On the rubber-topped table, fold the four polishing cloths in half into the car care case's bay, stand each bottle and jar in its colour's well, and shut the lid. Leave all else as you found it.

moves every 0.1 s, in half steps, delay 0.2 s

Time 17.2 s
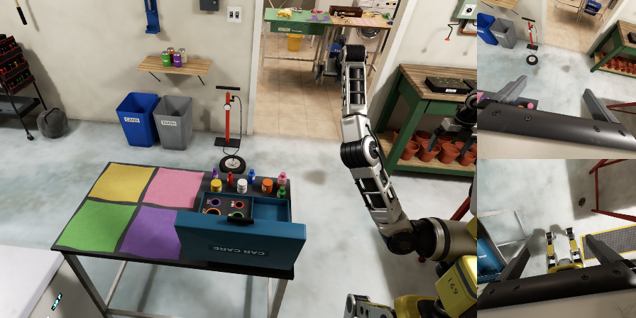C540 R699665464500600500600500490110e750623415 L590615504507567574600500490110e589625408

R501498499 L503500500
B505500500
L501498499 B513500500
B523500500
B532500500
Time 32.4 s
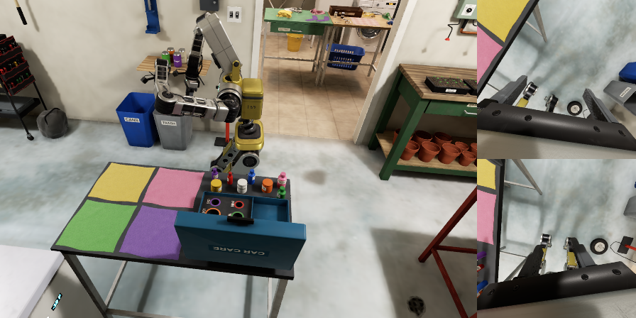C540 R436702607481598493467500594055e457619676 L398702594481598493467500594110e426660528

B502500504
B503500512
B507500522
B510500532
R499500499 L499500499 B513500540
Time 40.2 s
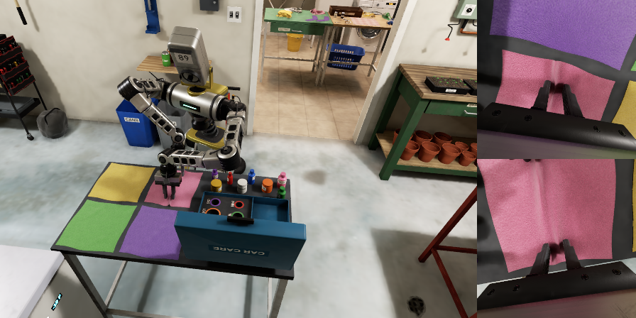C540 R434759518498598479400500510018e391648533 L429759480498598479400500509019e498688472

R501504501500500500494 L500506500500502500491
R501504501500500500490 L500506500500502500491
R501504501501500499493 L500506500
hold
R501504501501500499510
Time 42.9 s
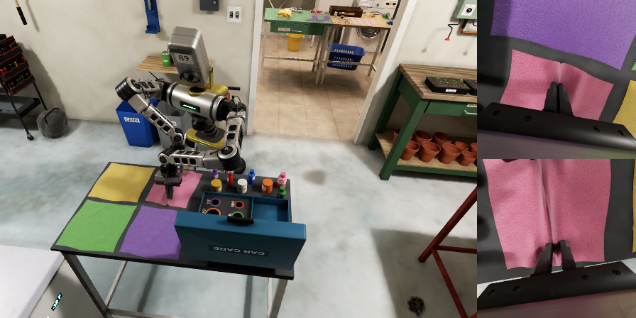C540 R434759518498598479400500509025e389649533 L430759480498598479400500510002e498688472

R482504502
R483504500501500501509
R486504500
R489502500
hold
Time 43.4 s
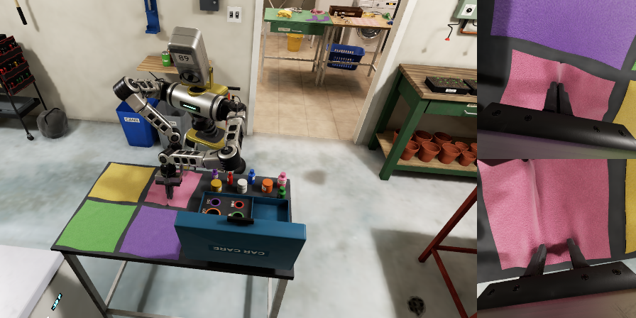C540 R431759519499598479400501509041e386649534 L430759480498598479400500510002e498688472

hold
R497498500
R500492500
R504488498
R507486498500500500497
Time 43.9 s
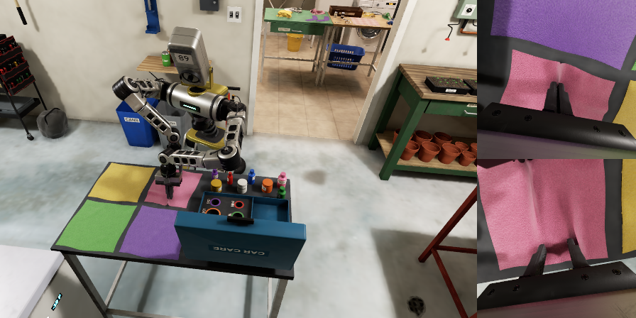C540 R430759519498598480400500509042e385649534 L430759480498598479400500510002e498688472

R513492498
R518498498500500500497
R521500498
R518500498
R510502498
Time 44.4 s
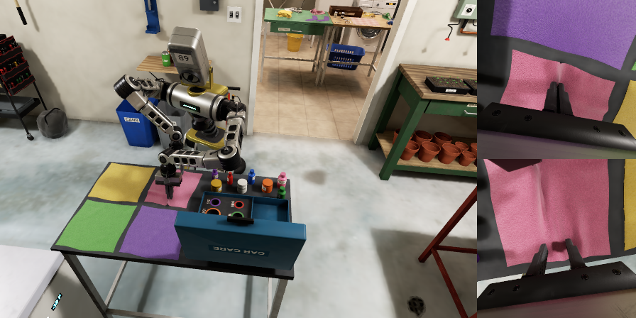C540 R433756519498598479400500509036e387647534 L430759480498598479400500510002e498688472

hold
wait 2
R500502500
R500506500
R499512499
R499514499e494518492
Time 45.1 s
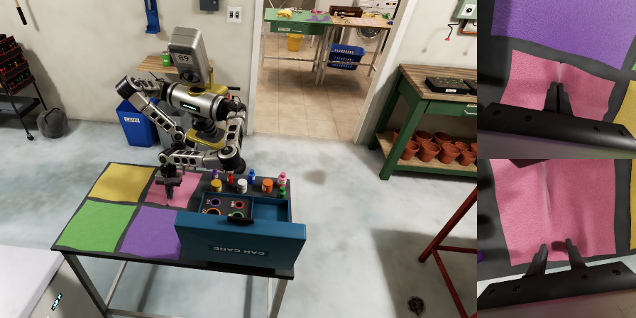C540 R435756518498598479400500509036e389648534 L430759480498598479400500510002e498688472

R500510500e486524492
R500508500e486520495
Re494510497
hold
hold
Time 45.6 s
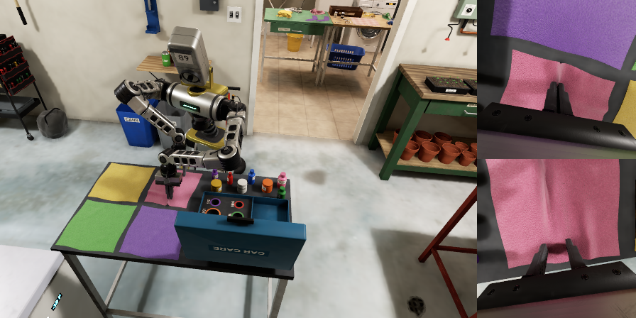C540 R435759519498598479400500509036e387652532 L430759480498598479400500510002e498688472

hold
R500504497500500500490
R500504497500500500490
R500504500500500500504
hold
R500504500500500500490
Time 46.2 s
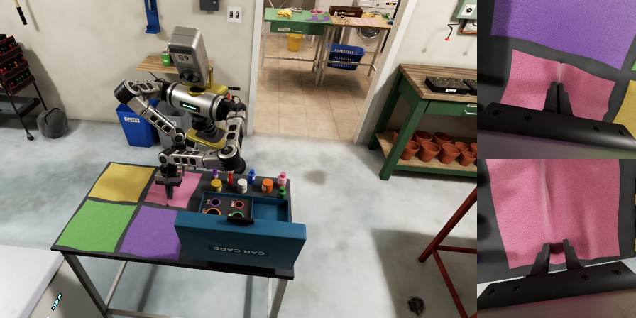C540 R435759518498598479400500509026e387652532 L430759480498598479400500510002e498688472

R500504500500500500490
hold
R499504499500500500504
R499504499500500500497
hold
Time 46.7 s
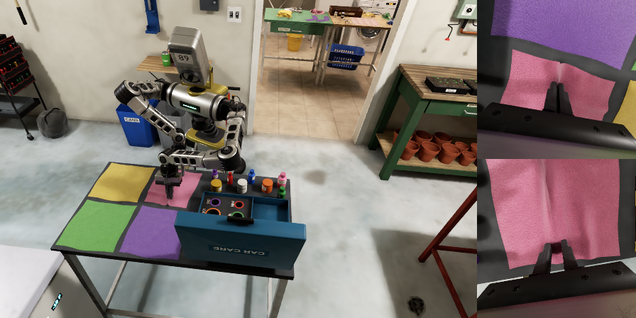C540 R435759518498598479400500510020e387652532 L430759480498598479400500510002e498688472

hold
hold
R500504500500500500491
R500504500500500500491
R500504500
R500504500501500499494
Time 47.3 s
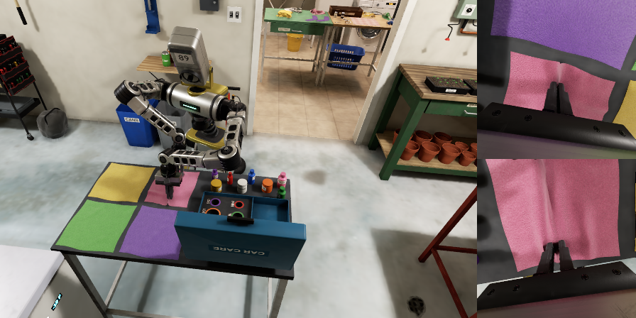C540 R435759518498598479400500510011e387652532 L430759480498598479400500510002e498688472

R500504500501500499494
R500504500500500500494
hold
hold
hold
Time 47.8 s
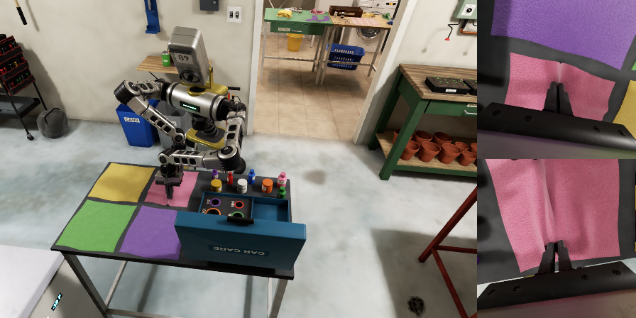C540 R435759518498598479400500510008e387652532 L430759480498598479400500510002e498688472

R499500501 L499500499
R499492501 L499494499
R500482500 L499482499500500500500
R500472500 L501472499
R499464501 L503464500
R497458500 L503458500
R497456500 L503454500
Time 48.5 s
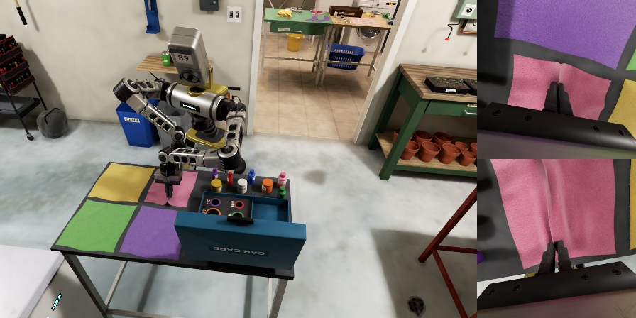C540 R435755518498598479400500510008e386650533 L430755479498598479400500510002e499686472

R497454500 L503454500
R497452500 L503452500
R497450500 L501452501
R496448499501500501500 L499448499
R494444497 L496444496501500501500
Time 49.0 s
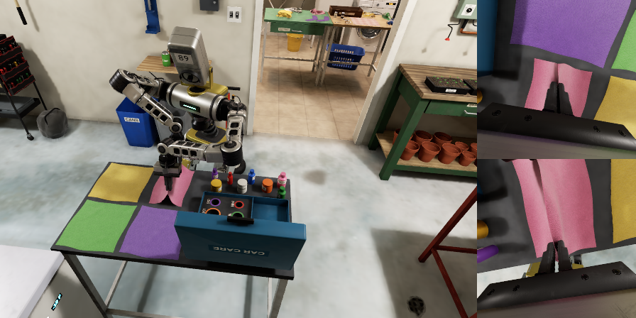C540 R434743518498598479400500510008e382642540 L430743480498598479400500510002e501681472

R493440493500500503500 L493438493502500504500e502462504
R491438492500500506500e487472532 L488436492500500506500e502464504
R487442490502500507500e490476529 L486442492500500506500
R484450491502500507500e488482524 L483450489500500506500
R477458484502500507500e486488520 L477458484500500506500
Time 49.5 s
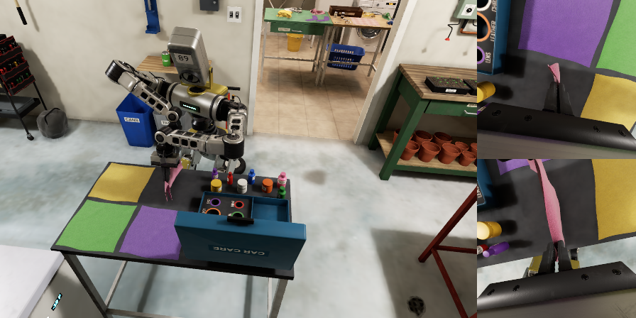C540 R433728517496598479400498510008e377635547 L429728478495598480401497510002e502672472

R468464478500500508500 L468464478500500508500
R455468472502500510500 L455468472500500511500
R444470466502500513500 L445470465500500514500
R434472459500500514500 L434472459500500514500
R429474455500500514500 L428474457502500516500
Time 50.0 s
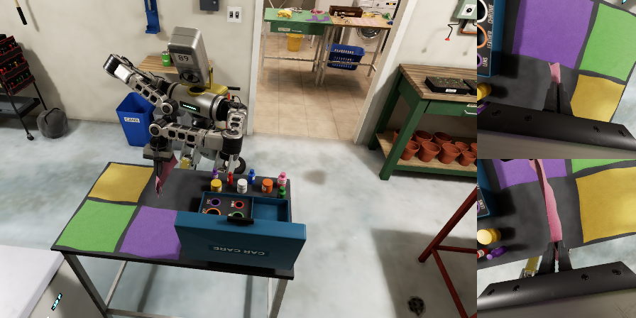C540 R425716512488597480401490509008e373632553 L421716473488597480401490510002e499669473

R424476453502500516500e488500510 L424474453502500516500
R421476453502500516500e492498509 L422476451500500517500
R425478454502500516500 L427478455499500516500
R429482458500500514500 L429482458500500514500
R438486464499500513500 L438484461500500514500
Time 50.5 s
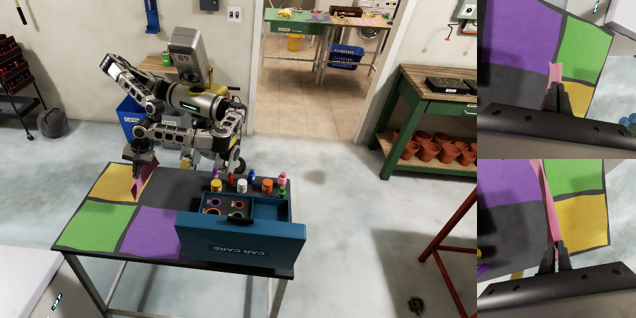C540 R406709500476595482403477509008e368633556 L402709462475595482403477509002e487668475

R448488468500500511500 L448488468500500511500
R464490477500500508500 L464490477499500507500
R477494487500500506500 L476494485499500504500
R489496495 L487496493
R497498497
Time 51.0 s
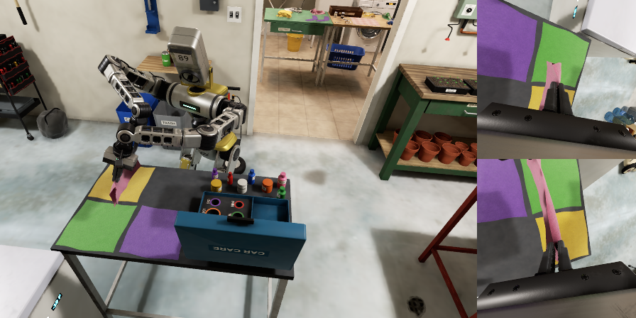C540 R391705491466592483406467509008e366635556 L387705452466592483406467509002e474669479

hold
hold
hold
hold
hold
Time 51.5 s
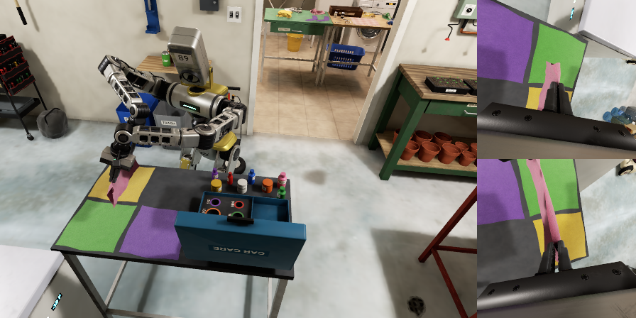C540 R389705490465592483406466509008e366635555 L385705452465592482406466509002e473669480

hold
hold
hold
B499500498
B498500492
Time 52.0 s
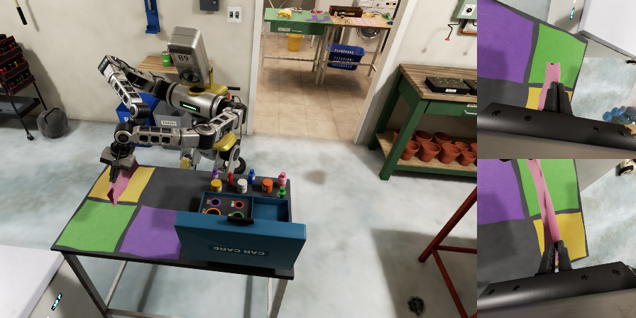C540 R389705490465592483406466509008e366635555 L385705452465592482406466509002e473669480

L500500500 B495500484
B493500475
R499500501 L499500501 B490500467
B488501459
L499500501 B485501451
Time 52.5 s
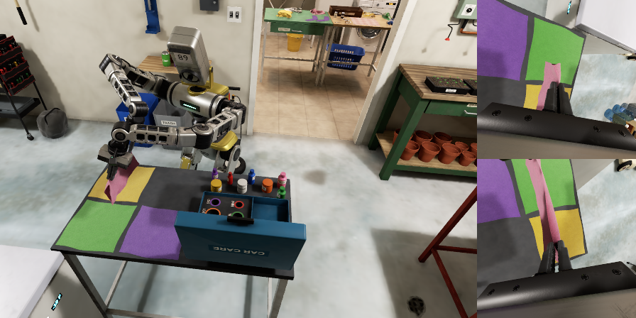C540 R386705495464592484407466513008e366635561 L381705456464592484407466513002e469669481

R500500503 B484501444
L499498501 B482501438
R499500501500502500500 B480501433
B479501428
L500498503 B478501424
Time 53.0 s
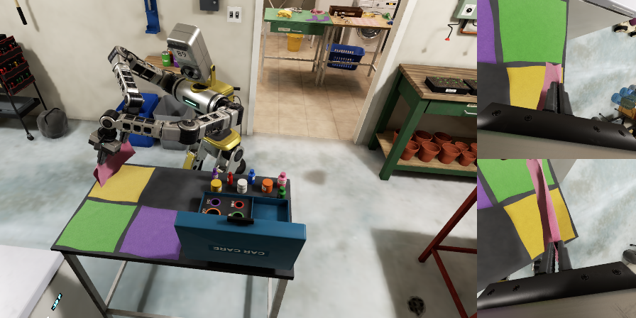C540 R375705518462592491411466530008e368635586 L362705481462592491411466531002e454669488

L499500501 B477502421
L500500500 B506500520
L503500497
R499508475 L499510466
R500504497
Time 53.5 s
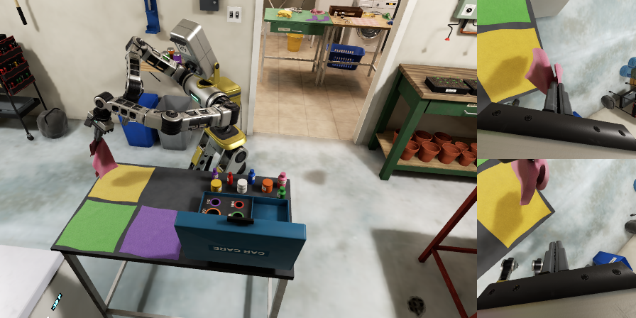C540 R369704547461592498419466549000e375635613 L349703514461592497419467549002e439669499

R502488524 L499480530
hold
hold
hold
hold
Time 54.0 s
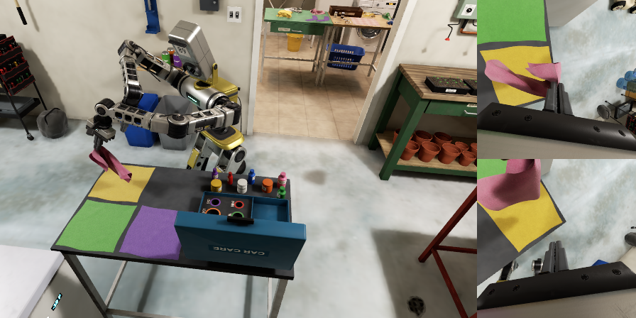C540 R370705534461592496416466542000e372635603 L352705499461592496416466542002e444669495

L500500500
hold
hold
hold
hold
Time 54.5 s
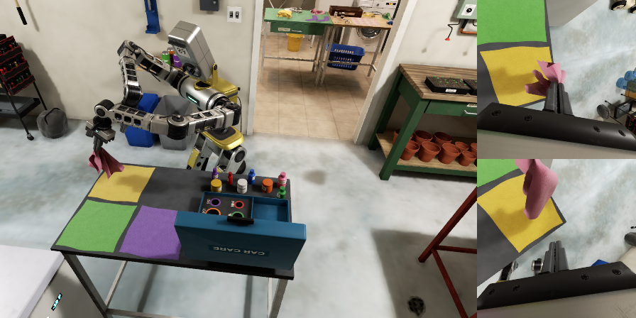C540 R370705534461592497416466542000e372635603 L352705499461592496416466542002e444669495

hold
hold
hold
hold
hold
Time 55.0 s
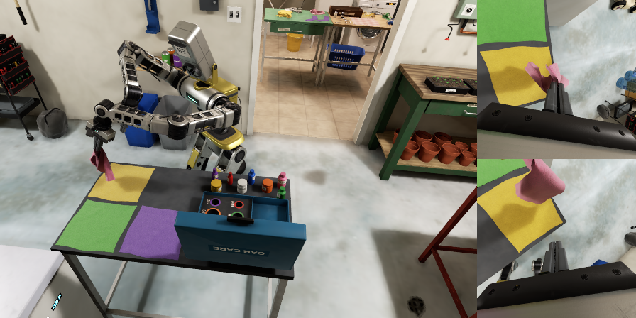C540 R370705534461592497416466542000e372635603 L352705499461592496416466542002e444669495

hold
hold
hold
hold
hold
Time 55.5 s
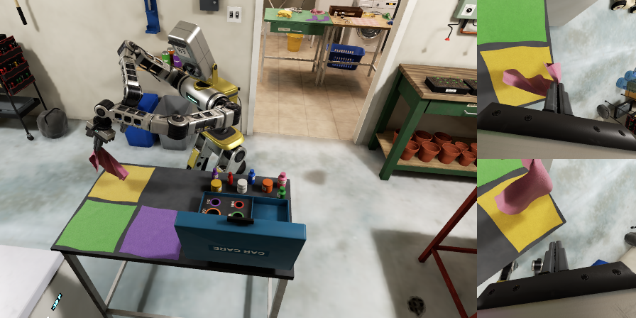C540 R370705534461592497416466542000e372635603 L352705499461592496416466542002e444669495

hold
hold
hold
hold
hold
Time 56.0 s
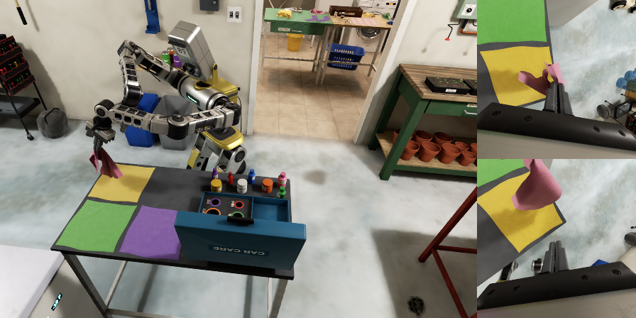C540 R370705534461592497416466542000e372635603 L352705499461592496416466542002e444669495

hold
hold
hold
hold
hold
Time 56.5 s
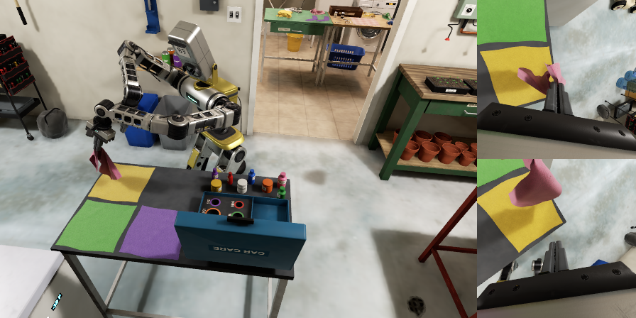C540 R370705534461592497416466542000e372635603 L352705499461592496416466542002e444669495

hold
hold
hold
hold
hold
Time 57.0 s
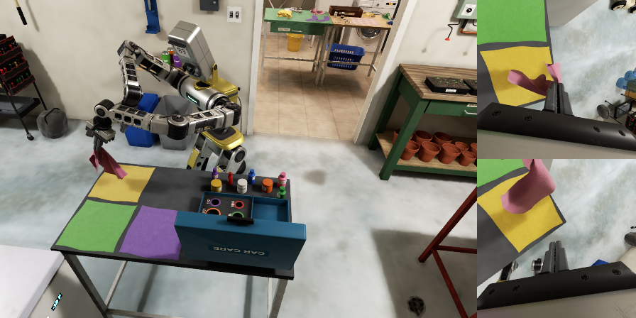C540 R370705534461592497416466542000e372635603 L352705499461592496416466542002e444669495

hold
hold
hold
hold
hold
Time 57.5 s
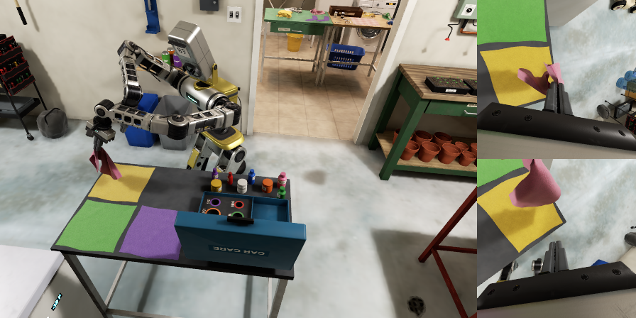C540 R370705534461592497416466542000e372635603 L352705499461592496416466542002e444669495

hold
hold
hold
hold
hold
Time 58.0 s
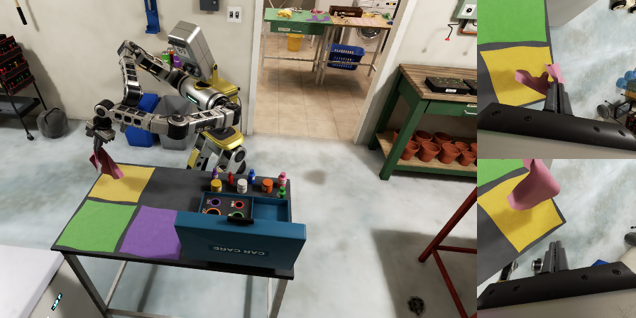C540 R370705534461592497416466542000e372635603 L352705499461592496416466542002e444669495

hold
hold
hold
hold
hold
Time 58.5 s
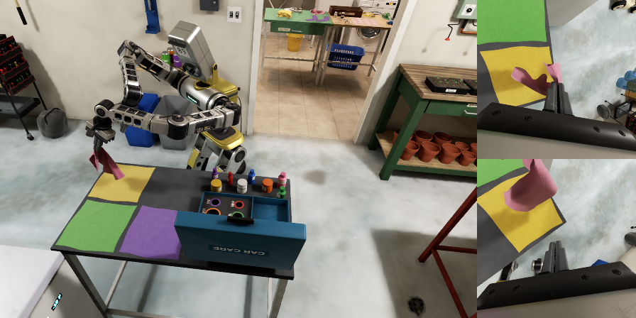C540 R370705534461592497416466542000e372635603 L352705499461592496416466542002e444669495

hold
hold
hold
hold
hold
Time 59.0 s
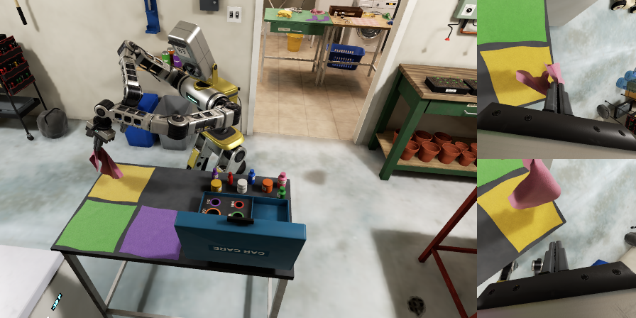C540 R370705534461592497416466542000e372635603 L352705499461592496416466542002e444669495

hold
hold
hold
hold
hold
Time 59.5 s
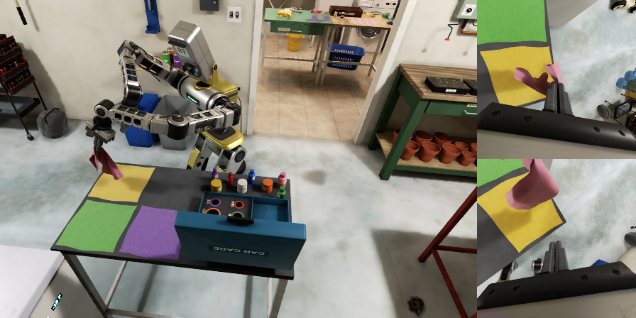C540 R370705534461592497416466542000e372635603 L352705499461592496416466542002e444669495

hold
hold
hold
hold
hold
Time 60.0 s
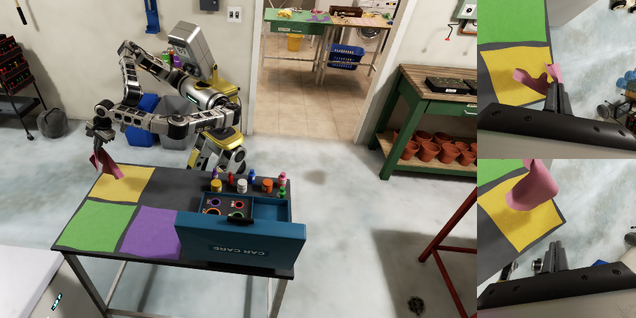C540 R370705534461592497416466542000e372635603 L352705499461592496416466542002e444669495

hold
hold
hold
hold
hold
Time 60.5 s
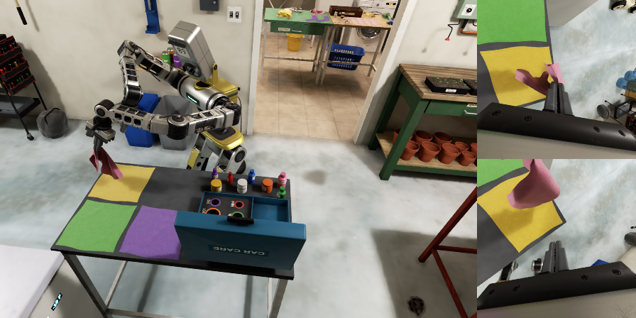C540 R370705534461592497416466542000e372635603 L352705499461592496416466542002e444669495

hold
hold
hold
hold
hold
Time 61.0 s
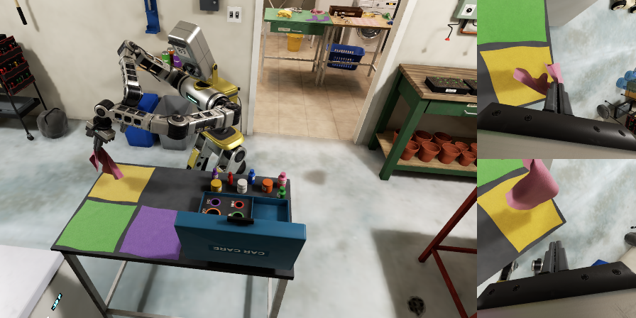C540 R370705534461592497416466542000e372635603 L352705499461592496416466542002e444669495

hold
hold
hold
hold
hold
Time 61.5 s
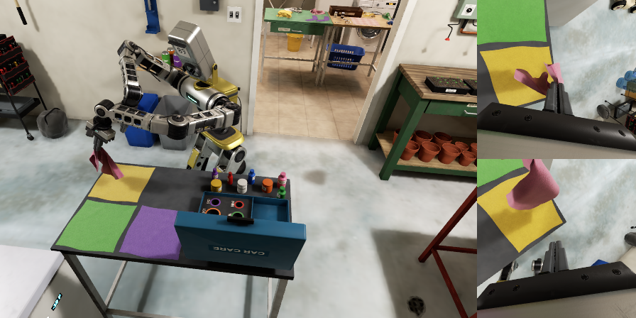C540 R370705534461592497416466542000e372635603 L352705499461592496416466542002e444669495

hold
hold
hold
hold
hold
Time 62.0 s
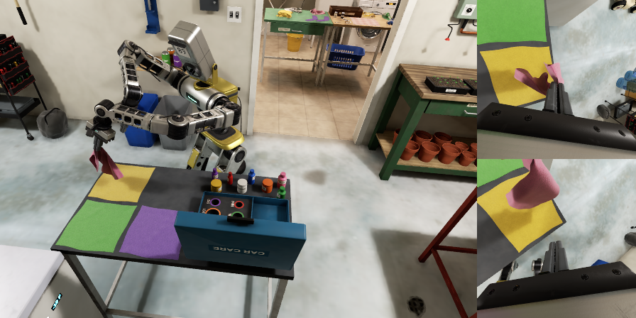C540 R370705534461592497416466542000e372635603 L352705499461592496416466542002e444669495

hold
hold
hold
hold
hold
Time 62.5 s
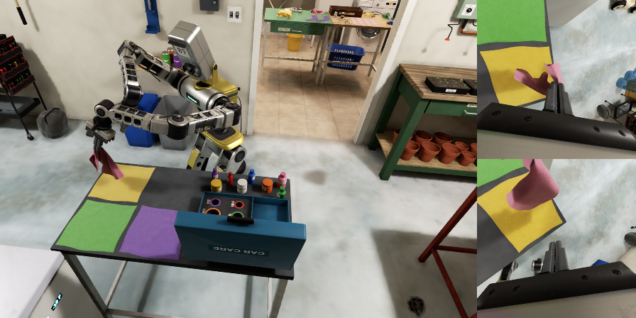C540 R370705534461592497416466542000e372635603 L352705499461592496416466542002e444669495

hold
hold
hold
hold
hold
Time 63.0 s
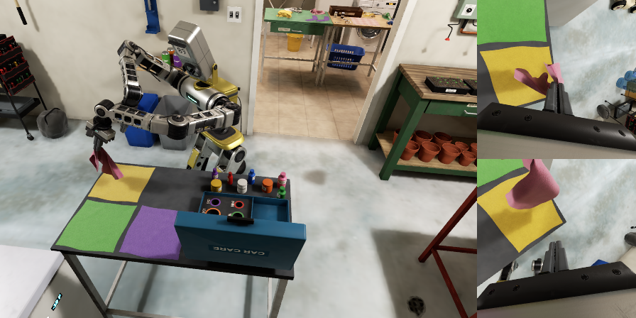C540 R370705534461592497416466542000e372635603 L352705499461592496416466542002e444669495

hold
hold
hold
hold
hold
hold
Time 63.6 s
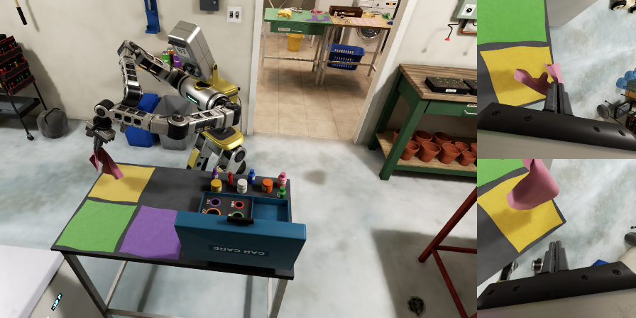C540 R370705534461592497416466542000e372635603 L352705499461592496416466542002e444669495

hold
R501498501497500500508 L500492500499500499500
R504498504496500499513 L503484500496500499500
R509496505491498497500 L504472498494500497500
R511494505489498497507 L506464497493500496500
R510494504486498498500 L507462498490500496500
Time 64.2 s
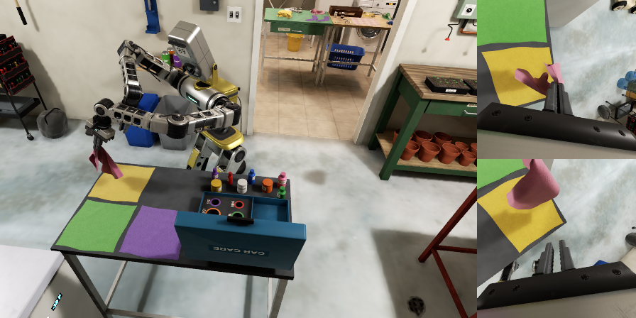C540 R370705535461592495416467543013e372635604 L353703499462592495416467542002e444668495

R511496503486498500503 L508464497489500497500
R516500498484500502500 L513470495489500500500
R518502495483500503504 L515472492487500502500
R522504491482502505500 L520472491485502505500
R526506487480502506504 L524472489482502505500
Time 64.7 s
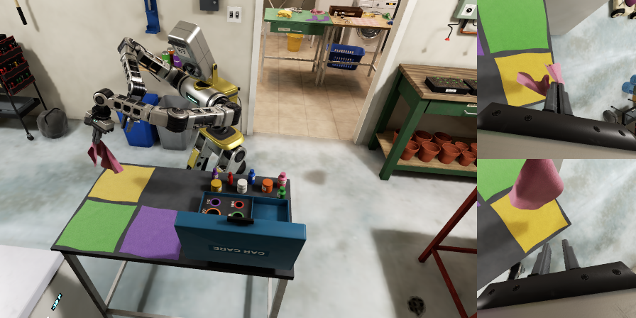C540 R374704535462591483415473545023e370634610 L355694499464592487415473545002e444662497

R532508484476504508500 L529472489480504506500
R535508481475504509503 L532472486478504506500
R538510478473504511500e529482472 L536472485476504508500
R540512475472504509504 L538472483475502506500
R543514475472504509500 L541472483475502506500
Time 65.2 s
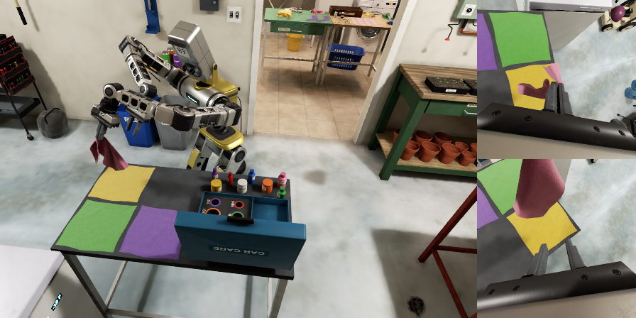C540 R381705532456583466418477552034e373631608 L362686496458586472417477552002e452657492

R542514473471504511504 L541472483475502506500
R542514473469502509500 L542474482475502506500
R543514472471500508503 L542476482475502506500
R543514472472500506500 L541476483475500506500
R542512473473498508504 L539478485475498504500
